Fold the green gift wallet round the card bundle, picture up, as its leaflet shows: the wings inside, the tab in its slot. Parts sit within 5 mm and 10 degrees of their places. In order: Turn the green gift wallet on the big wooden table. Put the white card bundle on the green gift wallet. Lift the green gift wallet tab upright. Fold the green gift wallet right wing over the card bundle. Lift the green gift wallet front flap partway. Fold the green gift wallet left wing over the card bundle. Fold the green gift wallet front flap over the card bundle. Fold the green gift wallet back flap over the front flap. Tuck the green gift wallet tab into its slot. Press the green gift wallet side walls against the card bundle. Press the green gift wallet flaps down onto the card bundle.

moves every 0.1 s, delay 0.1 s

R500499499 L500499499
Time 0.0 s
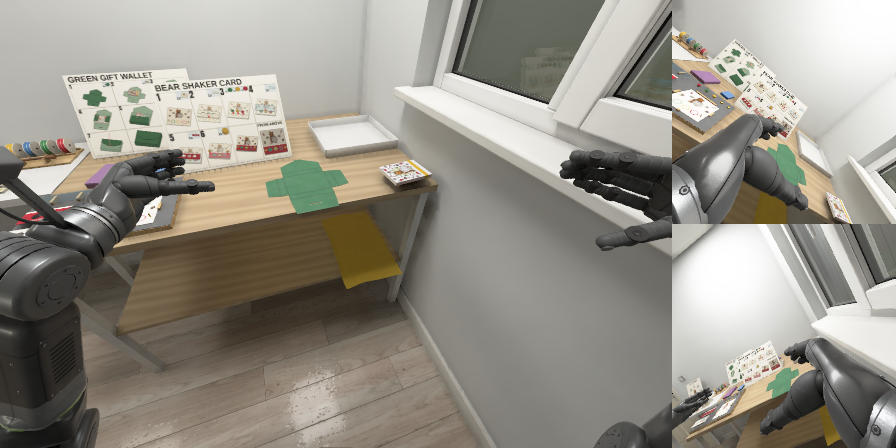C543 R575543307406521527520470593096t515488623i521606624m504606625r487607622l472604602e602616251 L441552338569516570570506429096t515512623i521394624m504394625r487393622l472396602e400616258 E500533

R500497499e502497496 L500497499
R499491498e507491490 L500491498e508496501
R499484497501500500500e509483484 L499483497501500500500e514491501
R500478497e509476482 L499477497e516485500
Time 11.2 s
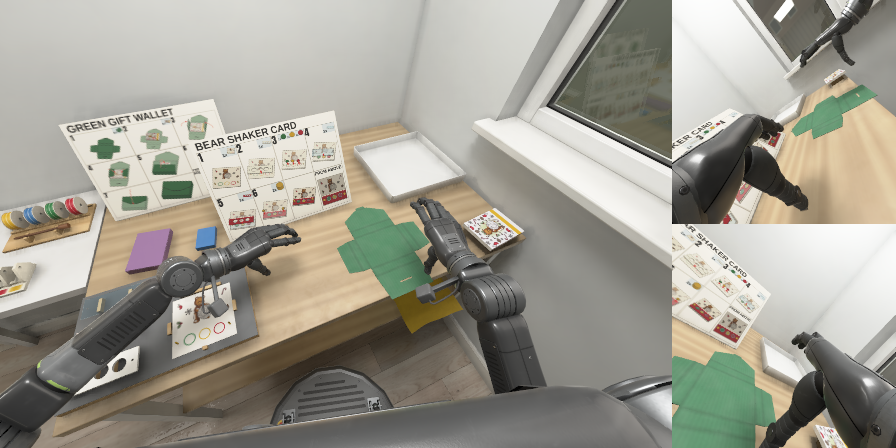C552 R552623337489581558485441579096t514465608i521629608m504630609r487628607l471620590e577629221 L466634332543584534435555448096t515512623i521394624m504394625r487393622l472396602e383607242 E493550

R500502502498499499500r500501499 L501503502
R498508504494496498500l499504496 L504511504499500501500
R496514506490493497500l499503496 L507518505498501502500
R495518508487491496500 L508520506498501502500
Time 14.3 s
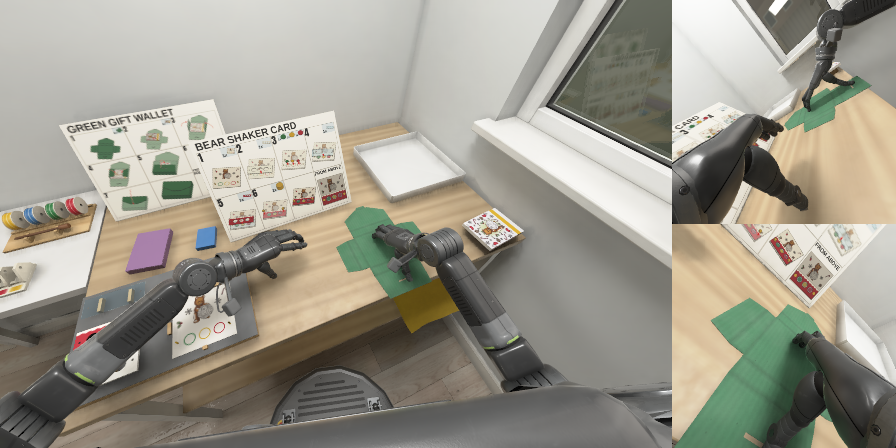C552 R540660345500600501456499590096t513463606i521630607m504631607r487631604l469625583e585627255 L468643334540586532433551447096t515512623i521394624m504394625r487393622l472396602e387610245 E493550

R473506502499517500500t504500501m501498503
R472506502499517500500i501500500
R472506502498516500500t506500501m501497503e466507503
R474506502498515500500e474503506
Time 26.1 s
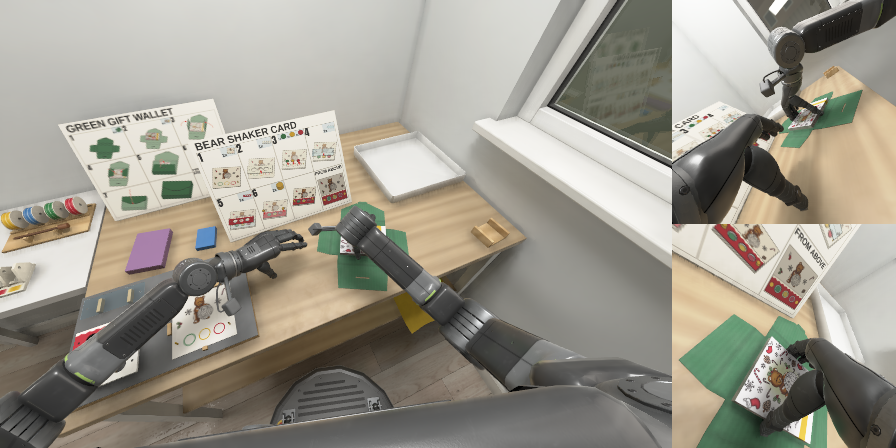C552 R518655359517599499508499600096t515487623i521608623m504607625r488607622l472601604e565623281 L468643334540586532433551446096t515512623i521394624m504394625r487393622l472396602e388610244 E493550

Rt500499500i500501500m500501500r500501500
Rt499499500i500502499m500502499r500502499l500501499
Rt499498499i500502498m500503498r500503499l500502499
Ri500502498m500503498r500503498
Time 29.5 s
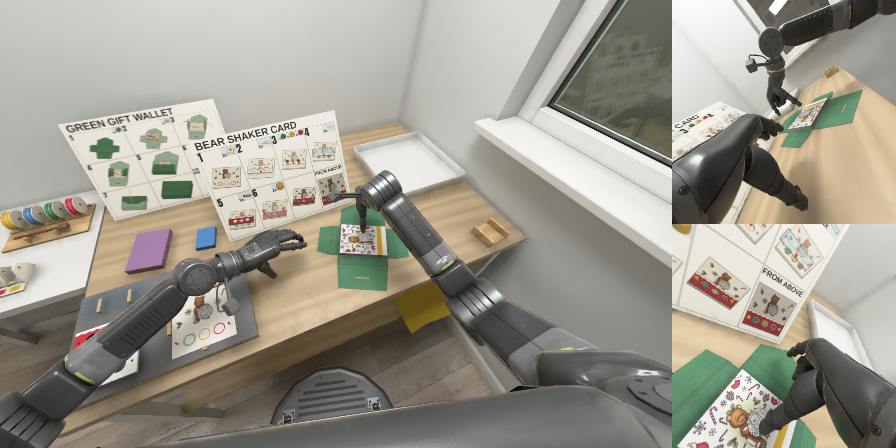C552 R520643373500600500494500600072t516487623i515606623m506543576r490540567l478539564e569617289 L468643334540586532433551446096t515512623i521394624m504394625r487393622l472396602e388610244 E493550

Rl501500498
hold
hold
Rl500500498
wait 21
Lt502499500i500499499
Lt527482502i501494497m500494499r500498500
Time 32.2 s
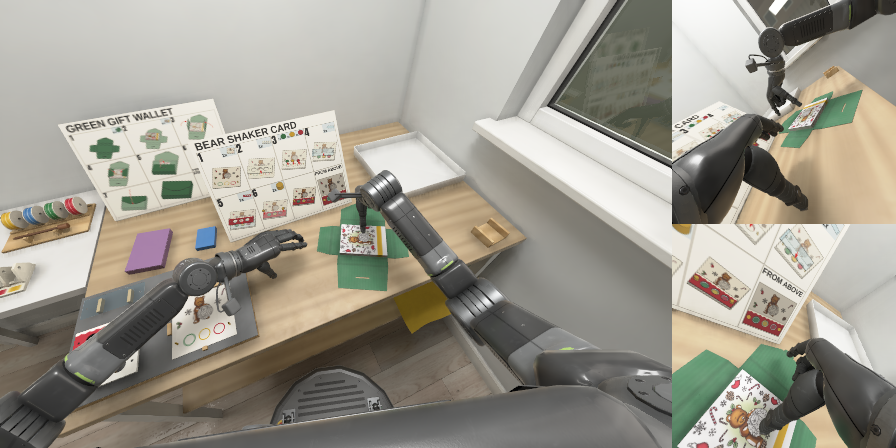C552 R520643373500600500494500600072t516488623i515606623m506543574r490540567l479539560e569617289 L468643334540586531433551446096t515512623i521394624m504394625r487393622l472396602e388610244 E493550

Lt554452492i503477488m500480496r499489496l498497498
Lt557424473i504470481m500466488r497476488l495493495
Lt525411455i504473480m500466484r496472483l491486489
Lt489428459m500478486l490484486
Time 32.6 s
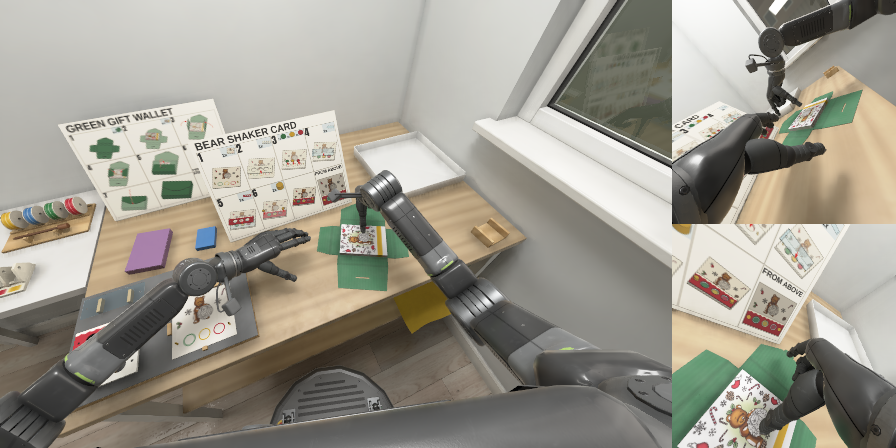C552 R520643373500600500494500600072t516488623i515606623m506543574r490540567l479539560e569617289 L468643334540586532433551446071t577454608i524369610m504366618r486376614l469393601e388610244 E493550

Lm501490491r498488490l493489489
Lt489487492i501500499m501496495r499494494
Lt496501504i501505505m500515511r499501501l499500499
Lt493509511i502513511m500569519r502537519l501515510
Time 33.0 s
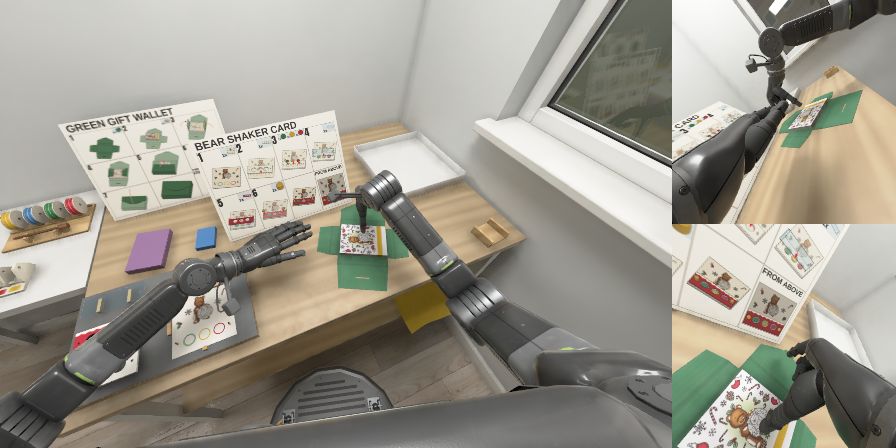C552 R520643373500600500494500600072t516488623i515606623m506543574r490540567l479539560e569617289 L468643334540586531433551446029t561399576i526360602m505351606r483359601l461381591e388610244 E493550

Lt484515516i502523517m501604487r505588507l509556512
Lt476519513i502519513m501586449r507597463l516579482
Lt479511506m501540441r506563441l514561456
Lt487507503i500509504r502518455l510524454
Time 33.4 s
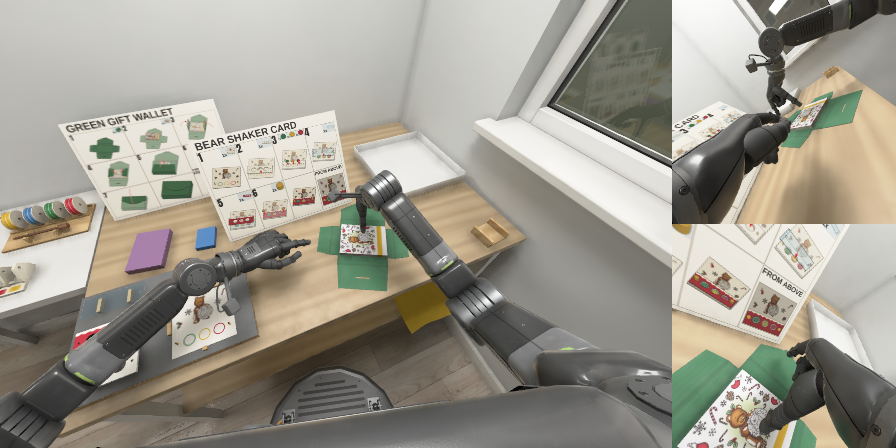C552 R520643373500600500494500600072t516488623i515606623m506543574r490540567l479539560e569617289 L468643334540586531433551446000t541416593i529382618m505459585r489459592l471454591e388610244 E493550

Lt496503500i500507503l503501476
Lt500503501m500500496r500499494
Lr500499495l500500497
Lt500502501
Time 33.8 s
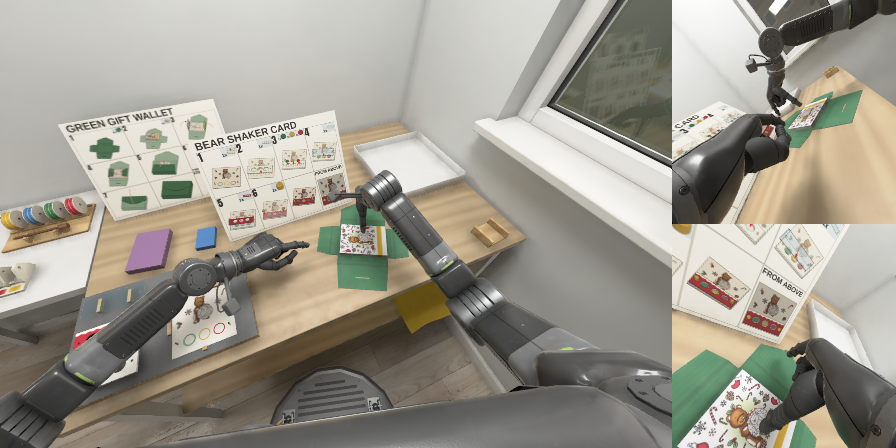C552 R520643373500600500494500600072t516488623i515606623m506543574r490540567l479539560e569617289 L468643334540586532433551446000t533421594i529390621m505460564r490463561l478462555e388610244 E493550

Rt500501500i500496501 Lt500501500
R501500503500499500500t499506501i499487502 L506499504499502502500t499500500
R503502509499499500500t499511501i499482496 L513499509497505505500
R504503513499498500500t500514501i500485494 L522499516495508509500
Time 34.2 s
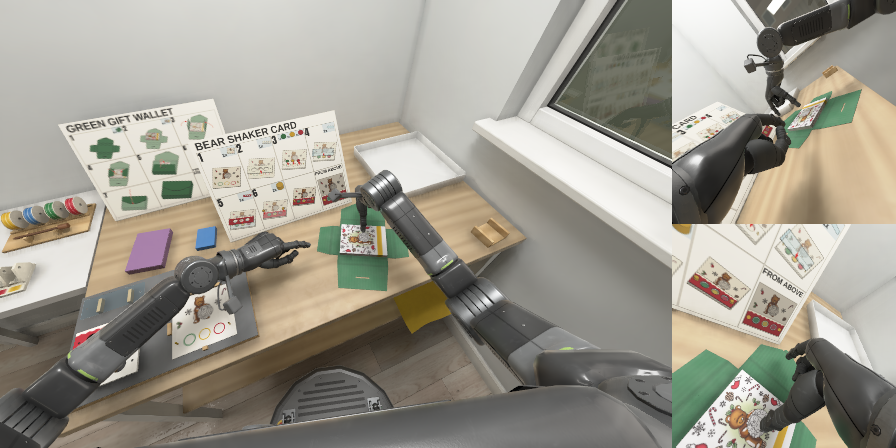C552 R520643374500600500494500600064t515491624i515597625m506543574r490540567l479539560e569617290 L470643335540587530431550447000t533422595i529390622m505460564r490463558l478463554e388610245 E493550

R504504514499498500500t500513496i501488486 L529500521494511512500
R504503513499498500500t500512490i501489487 L533501524493512513500
R504503513499498500500t500512483i501489490 L534501525492512514500
R503502513t501509486i502490496 L533504527493510512500
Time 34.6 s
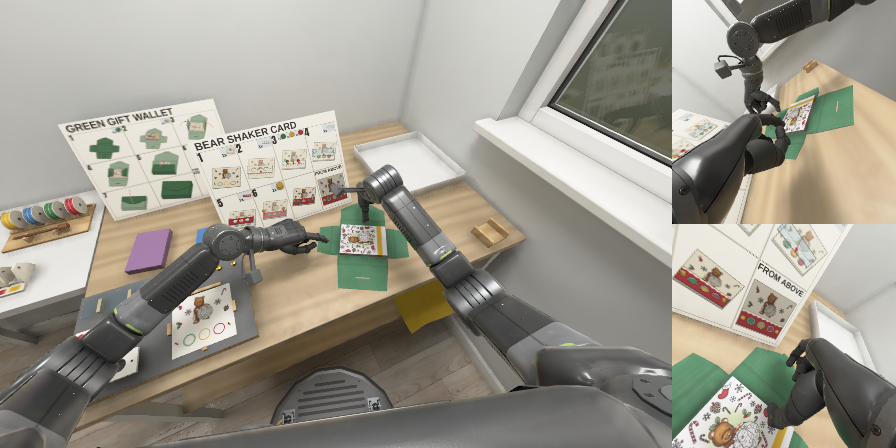C552 R522645380500600498491502600036t515509618i516578610m506543574r490540567l479539560e568614292 L481644342528594517417533455000t532422595i529390622m505460564r490463558l478463554e397611262 E493550

R503503512500498500500t501511491i501494499 L532509531496508508500
R503503512499498500500t501511497i501495500 L529516531498504504500
R503502512499498500500t500504500i500496499r500501499 L524518530
R503502512t500497500i500499500 L515519520
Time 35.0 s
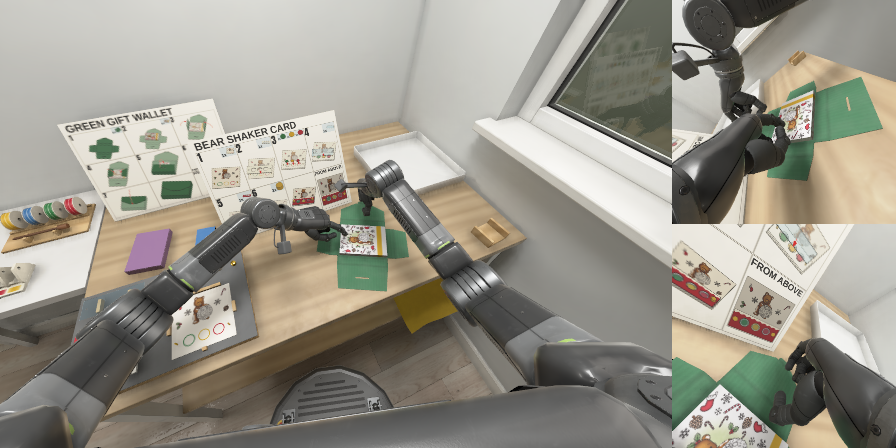C552 R523647385500600496488504599019t517522606i517569608m506543574r490540566l479539560e566611295 L493649354519598508410521462000t532422595i529390622m505460564r490463558l478463554e413608280 E493550

R503502513500498500500t501500500i500499500 L507519510
R502502512499498499500t500502499 L501516502
R502502513499498499500t500503500 L500512499
R502503513t500503499i500497499 L499508499
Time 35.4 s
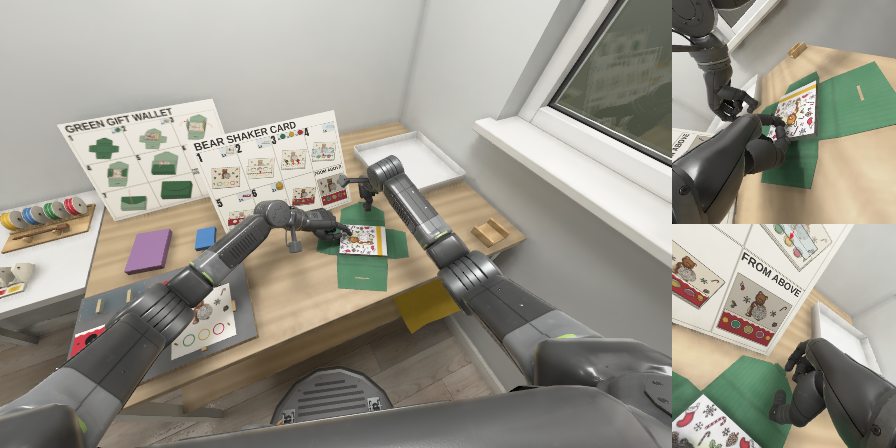C552 R524648390501600495486505599018t517523606i517568608m506543574r490541566l479539560e564608299 L496657359520598509410521462000t532422595i529390621m505460564r490463558l478463554e422609283 E493550

R503503513500498500500t501510497i502489496m500500498r500500498l500501498 L499510499
R503503513499498500500t501503500i500501500m500501500r500500501l500501500 L500510499
R504504513499498500500t500500501i499503501m500500501 L500509498
R503507512i499506502r500500501l500500501 Li498504502
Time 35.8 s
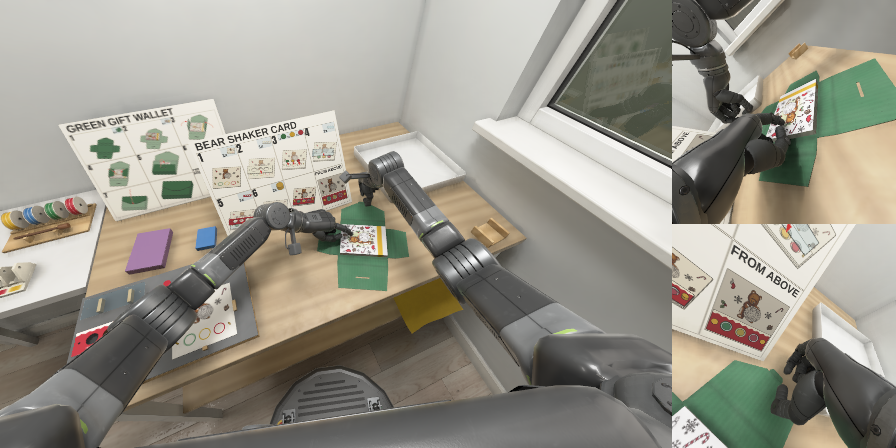C552 R525650396501600494483507598010t518529605i518564606m506544573r490540565l478540559e562604304 L496658360522597510411524462000t532422595i530386620m505460564r490463558l478463554e423610283 E493550

R503511510500499500500 Li498505502
R502514506500499500500 Li498506502
R502518502
R501517499 Li498508503
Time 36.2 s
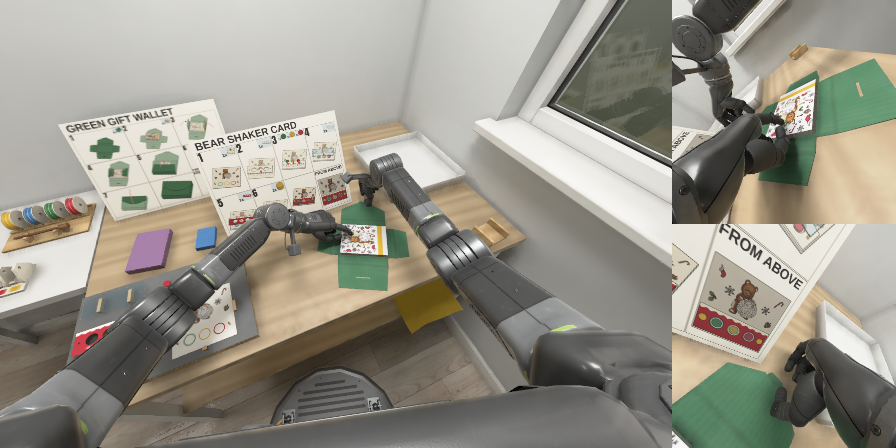C552 R526655400502600493482507598014t517526606i517567607m506543574r490541566l478540560e559601306 L496658360523597510411525462000t532422595i529386619m505460564r490463558l478463554e423610283 E493550

R500514498 Li498507503
R500508499 Li498507503
Li498508503
R501503498
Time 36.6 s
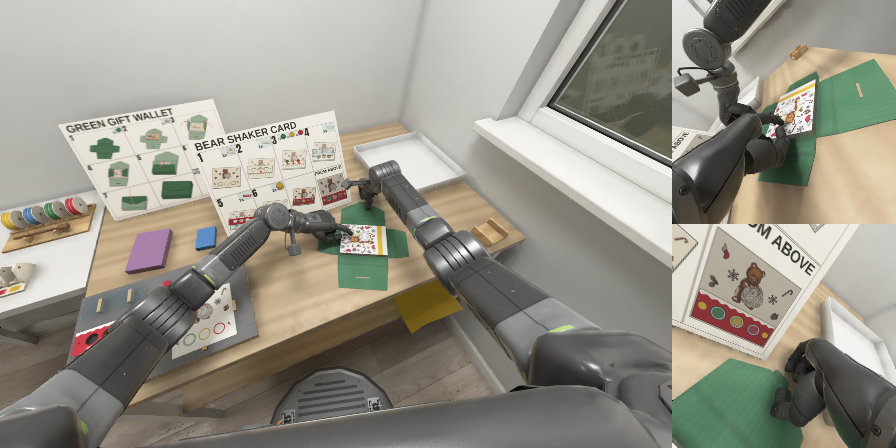C552 R526659400502600494482506598014t517526606i518567606m506543574r490541566l478540560e557601306 L496658360523597510411525462000t532422595i529386620m505460564r490463558l478463554e423610283 E493550

Ri499501502 Li499509503
Li499509504
hold
Ri499502502 Li499509504
R501503497 Li499511504
R501503494501500500500 Li499512504
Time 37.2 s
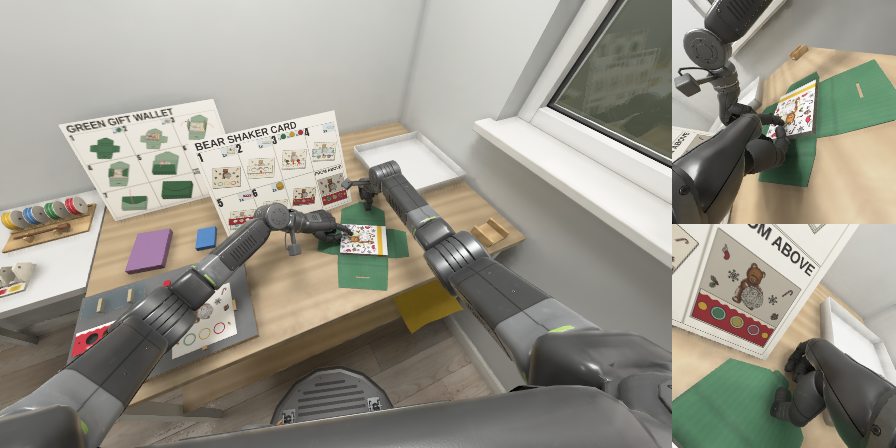C552 R526659400501600494482506598014t517526606i517567607m506543574r490541566l478540560e557601306 L497658360523597510411525462000t532422595i529387620m505460564r490463558l478463554e423610283 E493550

R502503491504500501500
R502503489505500501500 Li498512504
R502503490505500501500 Li498512504
R501503493 Li498513504
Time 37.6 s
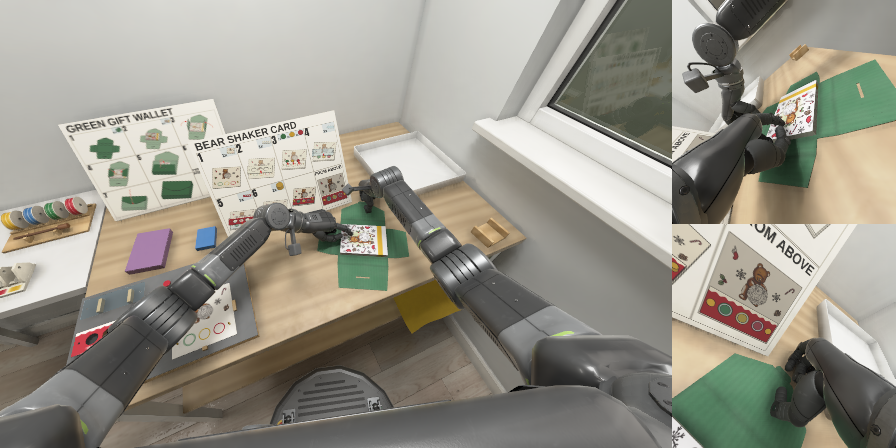C552 R526659398500600500482500598014t517527606i517569608m506543574r490541566l478540560e561606302 L497658360523597510411525462000t532422595i529388621m505460564r490463558l478463554e423610283 E493550

R501503496501500500500
R501502497502500500500i500498500
R501501496504500501500 Li498513504
R501500496505500501500i501497499
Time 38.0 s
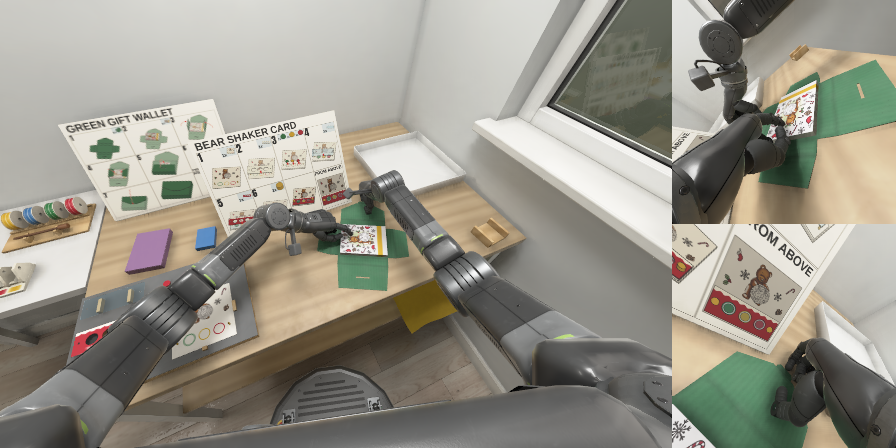C552 R526659397500600505481495598015t517527606i517570609m506543574r490541566l478540560e563609299 L497658360523597510411525462000t532422595i529389621m505460564r490463558l478463554e423610283 E493550

R500499496505500501500t501498501
R500498495505500501500i501495498e509507491
R500498494505500501500t501498501i501494497e509506491
Rt500498501i501495497e506504494 Li498513504
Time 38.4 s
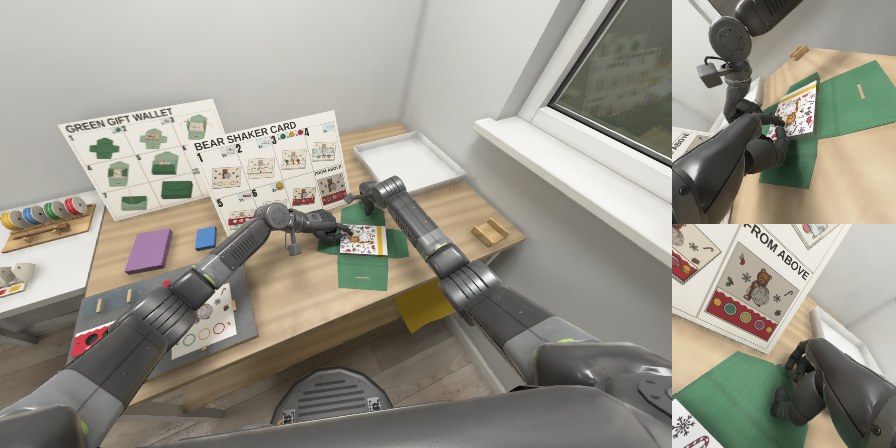C552 R526658396498599512482488598016t517526606i517572610m506543574r490541566l478540560e565612296 L497658360523597510411525462000t532422595i529390621m505460564r490463558l478463554e423610283 E493550

R500501497500500500500t500502500i501494497m500500499
R500501501496500499500t500506498i502491496m500500497r500500497l501500498
R500500504493500499500t500510496i502488495 Li497513505
R500500505492500499500t501511496i503486494m500500497r500500497l501500497
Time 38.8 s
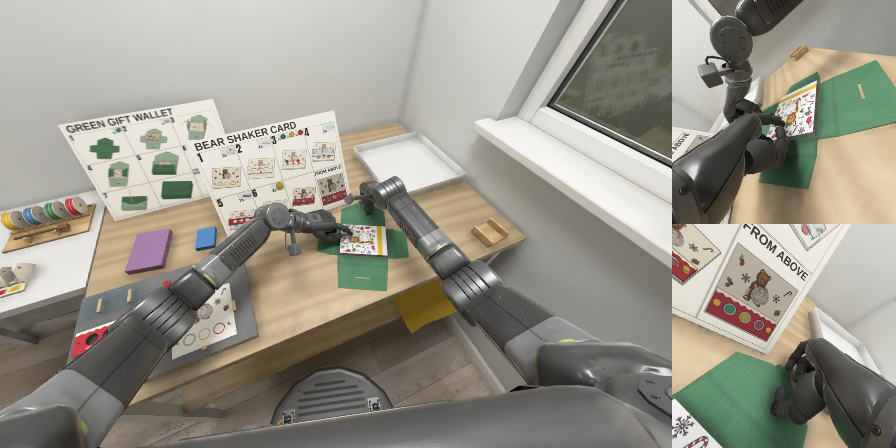C552 R526658397499599511482489598012t518529606i517569608m506543573r490541564l479540559e566612296 L497658360523597510411525462000t532422595i529390621m505460564r490463558l478463554e423610283 E493550

R500500504493500498500t501507498i502490496m500500497r500500497
R500501504493500498500t500492503i499506503m500500502r500500502l500500502 Li497512504
R500503502494499499500t499489504m500500502r500500502l500500502
R500502498497500500500
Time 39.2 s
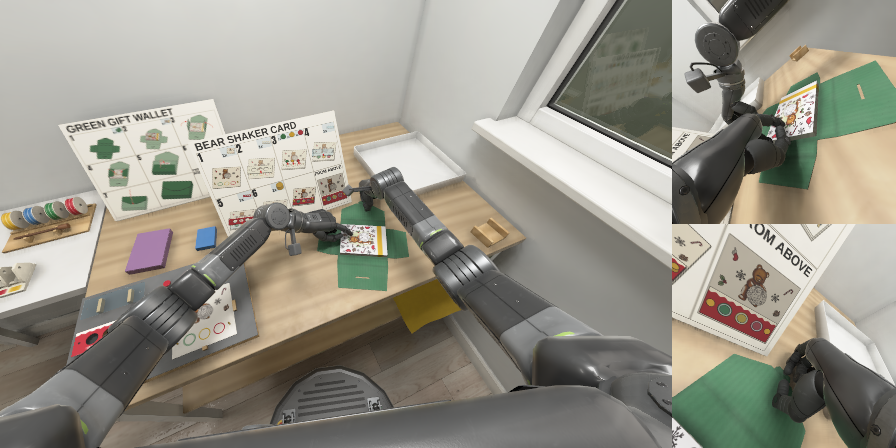C552 R526659398500600500482500598005t518533605i518562606m506543571r490540563l479539558e562606302 L497657360523597510411525462000t532422595i528390622m505460564r490463558l478463554e423610283 E493550

R500500495502500500500m500501502r500500502l500500501 Li498512503
R500499495506500501500i499502501
R501499495508500502500i499502501
R501499494508500502500m500500501 Li498513503
